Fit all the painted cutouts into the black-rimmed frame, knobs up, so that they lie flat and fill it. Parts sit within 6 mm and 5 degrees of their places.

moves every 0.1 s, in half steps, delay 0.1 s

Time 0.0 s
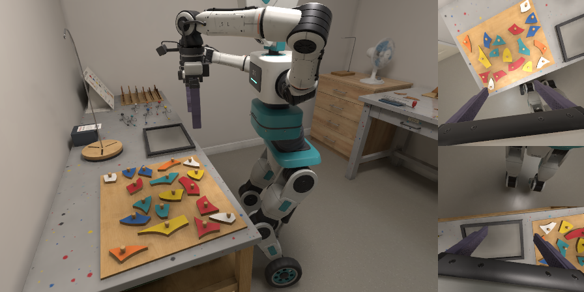C528 R464592527500600500512500401128e480542599 L482569426500600500488500599128e551505398

hold
B500500502
B500500507
B500500514
B500500521
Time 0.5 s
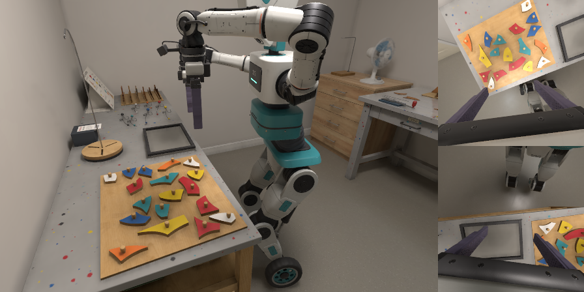C528 R464592526500600500514500401128e480542598 L483569425500600500486500599128e552505397

L501500499 B500500528
B500500535
R500500497 B500500541
B500500547
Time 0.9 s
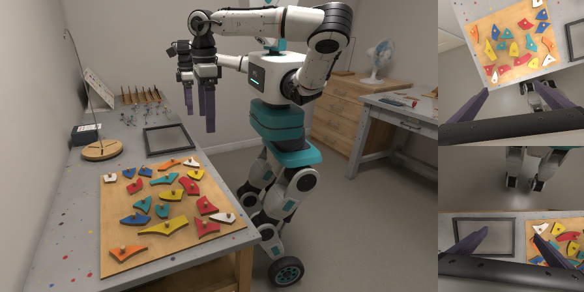C528 R463592516500600500523500403128e473542590 L492569417500600500477500597128e562505396

L501500499 B500500553
B500500559
B500500564
B500500568
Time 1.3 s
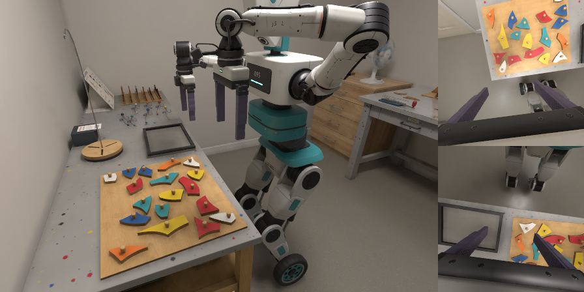C528 R465592497500600500539500408128e463542573 L510569405500600500461500592128e582505396

B500500571
B500500575
B500500578
L501500499 B500500581
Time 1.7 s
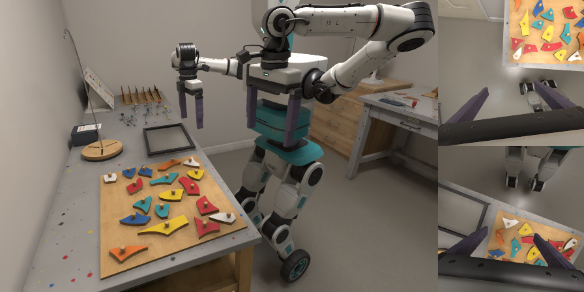C528 R472592474500600500558500419128e454542548 L536569393500600500442500581128e608505400

B500500582
R501500499 B500500583
B500500584
B500500584
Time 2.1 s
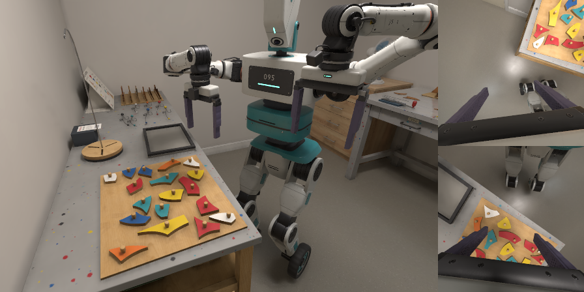C528 R486592450500600500576500436128e450542517 L568569388500600500424500564128e636506412

B500500583
B500500582
B500500581
B500500578
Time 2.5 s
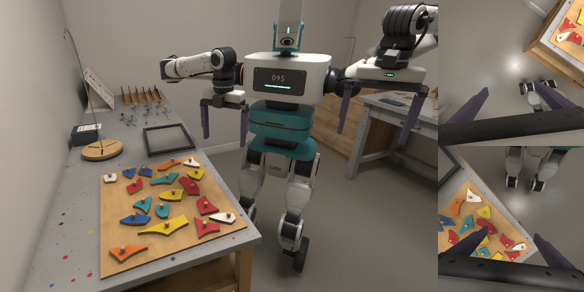C528 R506592430500600500590500457128e454542486 L601569391500600500410500543128e660506431

B500500575
B500500571
B500500567
R499500501 B500500563
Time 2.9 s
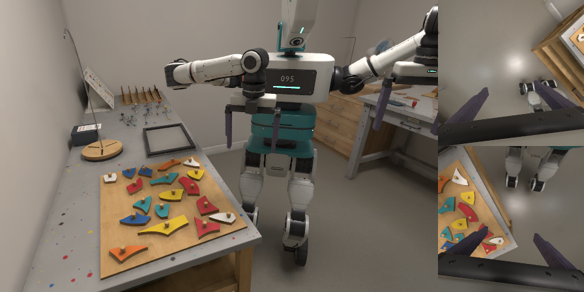C528 R527592417500600500598500478128e464542460 L628569400500600500402500522128e677506453

B500500558
B500500552
L497500500 B500500547
B500500541
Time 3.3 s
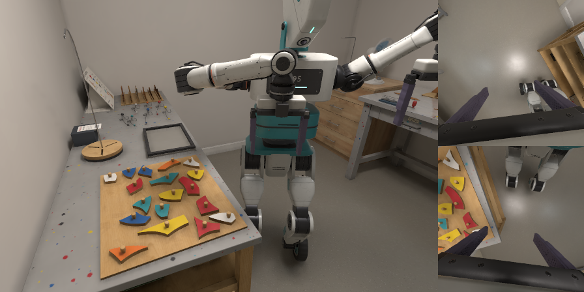C528 R545592411500600500600500495128e476542441 L648569411500600500400500505128e687506473

B500500534
B500500527
R497500500 B500500520
L499500499 B500500514
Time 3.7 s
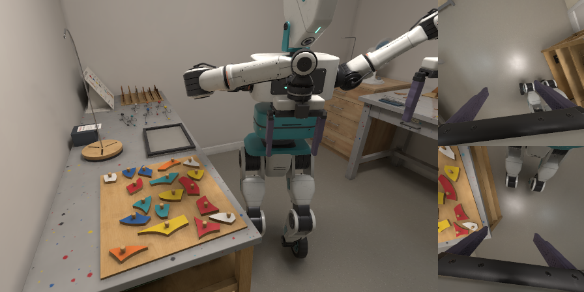C528 R555592409500600500600500505128e485542431 L657569419500600500400500495128e691505485

hold
B505500502
B515500500
B528500500
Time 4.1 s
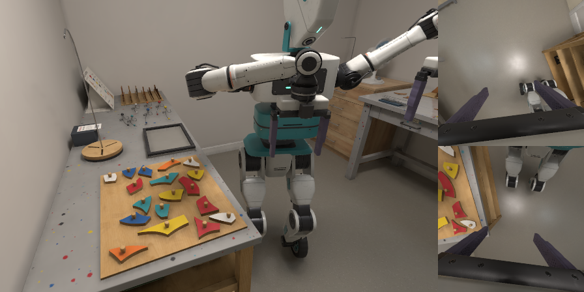C528 R557591408500600500600500507128e487542429 L659569420500600500400500493128e691505487

B541500500
B551500501
B558500501
B562500501
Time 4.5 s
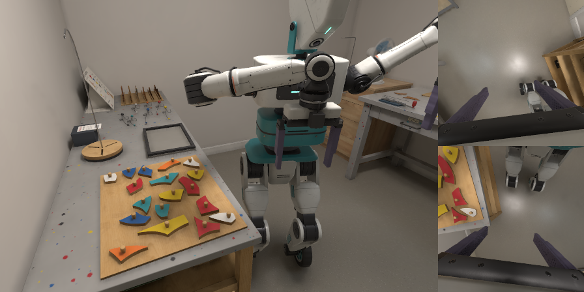C528 R558592388500600500600500507128e488542412 L660569401500600500400500493128e692505471

B562500501
B558500501
B552500501
B543500500
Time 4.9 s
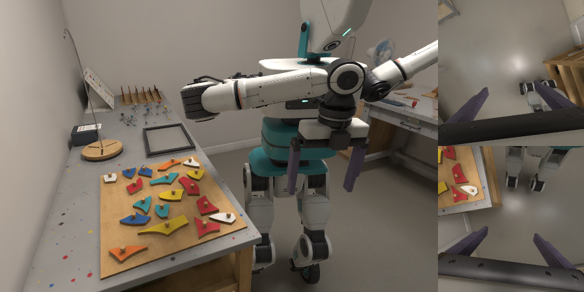C528 R560592362500600500600500507128e490542385 L662569374500600500400500493128e694505445

B532500500
B519500500
B507500499
B500500492
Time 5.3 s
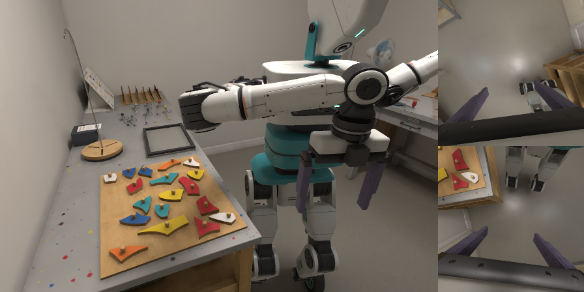C528 R561592349500600500600500507128e491542370 L663569362500600500400500493128e695505430

B499500481
B500500469
R497500497 L497500497 B500500458
R497500500 L497500497 B500500448
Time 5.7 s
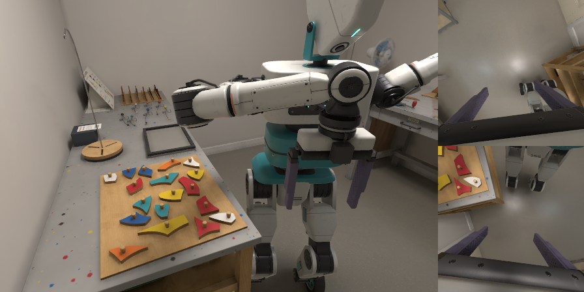C528 R554592351500600500600500500128e486542375 L656569357500600500400500500128e694505424

B501500439
B501500432
L499500499 B500500427
R499500501 B500500424
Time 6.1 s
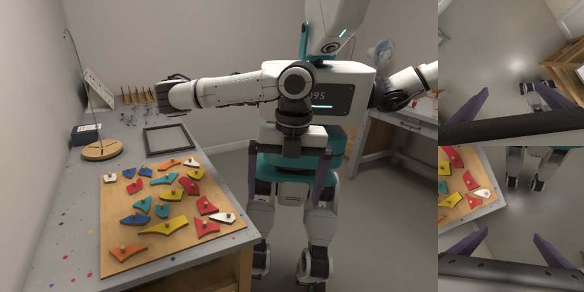C528 R533592358500600500598500481128e472542393 L635569343500600500402500519128e685505403

B500500423
B500500423
B500500426
B500500430
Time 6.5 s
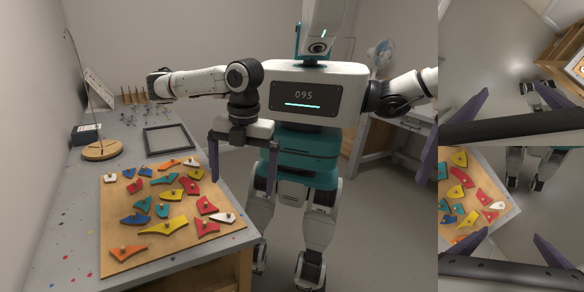C528 R511592371500600500591500459128e460542419 L606569333500600500409500541128e669505380

B500500437
B500500445
B500500454
R501500499 B500500464
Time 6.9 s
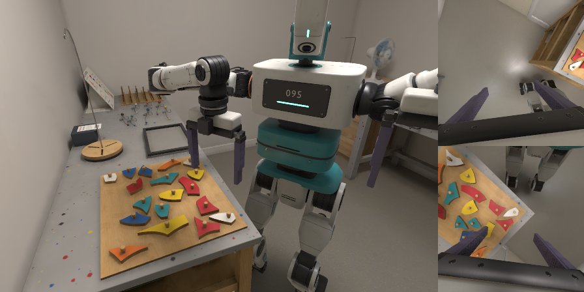C528 R496592385500600500582500443128e454542442 L583569330500600500418500557128e652505364

L503500500 B500500475
B500500488
R501500499
hold
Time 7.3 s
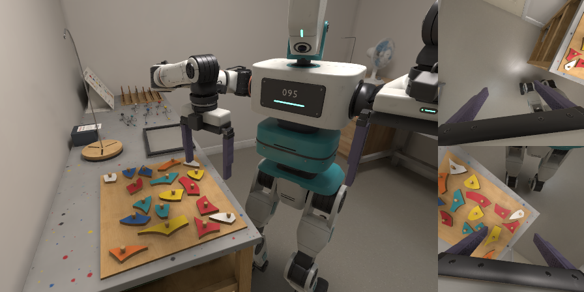C528 R491592390500600500578500438128e454542452 L575569330500600500422500562128e644505358

hold
L500500500
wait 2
R487502506500506500460e495488515
R469506514500516500460e488482532
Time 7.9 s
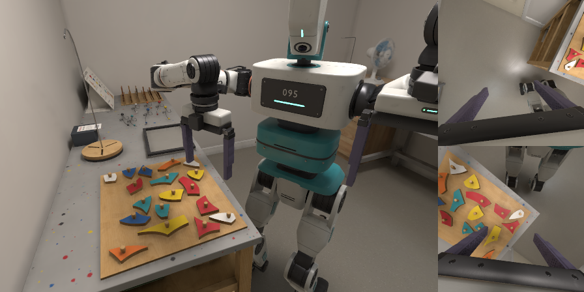C528 R492592389500600500578500438128e454542452 L575569330500600500422500562128e645505358

R440510526500530500460e479494551
R414514536500542500500e472510568
R391520546500552500460e471516582
R379524554500560500460e475518586
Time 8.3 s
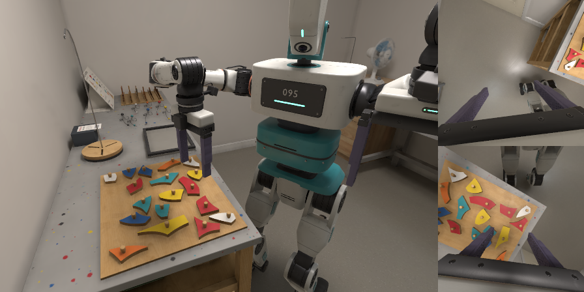C528 R480594395500600500564500423088e450541462 L575569330500600500422500562128e645505358

R375526555500562500460e481520581
R381526553501560501478e489514569
R400526544501550501500
R419522535501540501500
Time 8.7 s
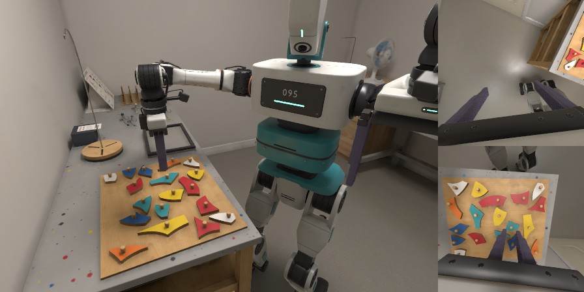C528 R453599406501600500523500403026e445544480 L575569330500600500422500562128e645505358

R445518525501528501500
R468516515501516501500
R486512505499508501500
R496510501499502501500
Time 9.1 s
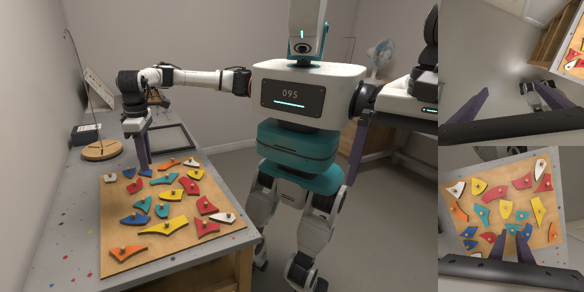C528 R440604412500600501501501400026e445547486 L575569330500600500422500562128e645505358

R500506500
R500504500
hold
hold
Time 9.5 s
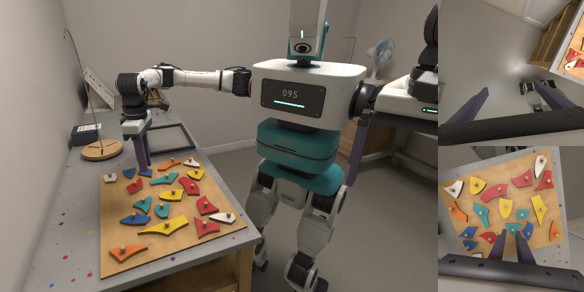C528 R440605412500600500500500400026e445547487 L575569330500600500422500562128e645505358

hold
R505500488500508500500
R513500472500520500500
R526502448500536500500
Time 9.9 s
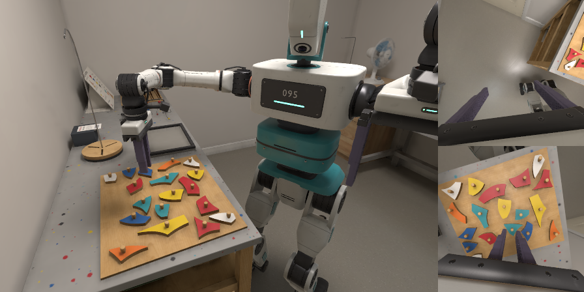C528 R440605410500600500496500400026e445547486 L575569330500600500422500562128e645505358

R537506427500550500500
R550520412500562500500
R560536409500568500500
R558554421500562500500
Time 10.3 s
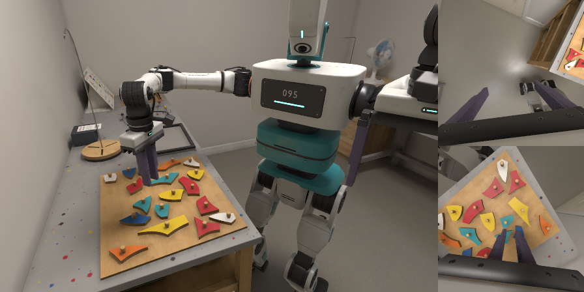C528 R450608394500600501457501410026e446547471 L575569330500600500422500562128e645505358

R547566439499550501500
R532566461497534500500
R520560477497520500500
R510550491
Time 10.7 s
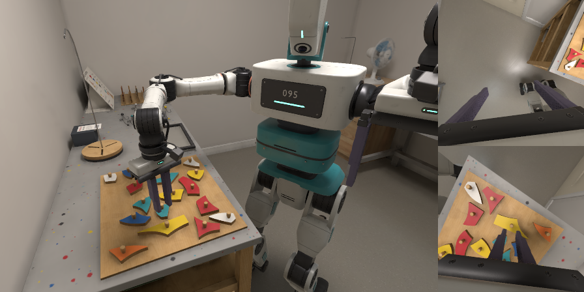C528 R459622382500600501430501429026e450552457 L575569330500600500422500562128e645505358

R503538497499502501500e500508500
R500526500
R500514500
R500508500
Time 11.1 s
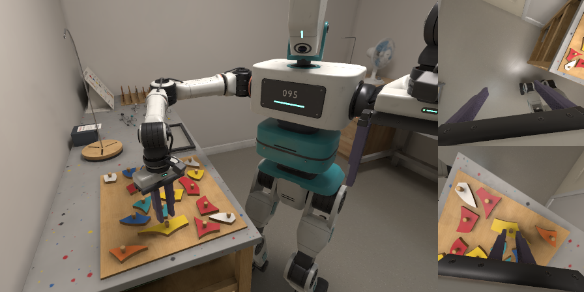C528 R460629382500600500428500430026e451555456 L575569330500600500422500562128e645505358

hold
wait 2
R499510501
R497522500
R497530500
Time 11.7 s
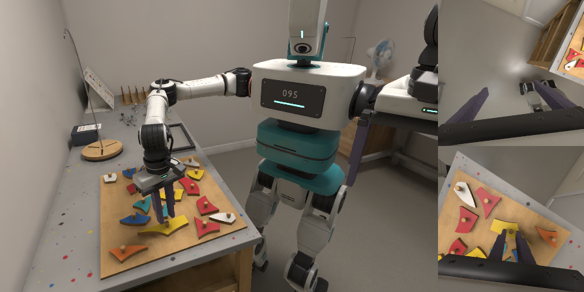C528 R460631382500600500428500430026e451556456 L575569330500600500422500562128e645505358

R500530500
R500522500
R500512500
hold
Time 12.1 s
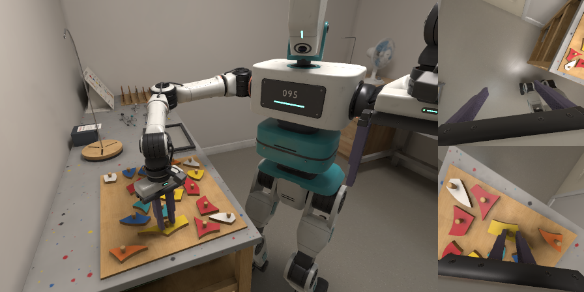C528 R459636381500600500428500430026e451559455 L575569330500600500422500562128e645505358

hold
R500500500500500500474
hold
hold
hold
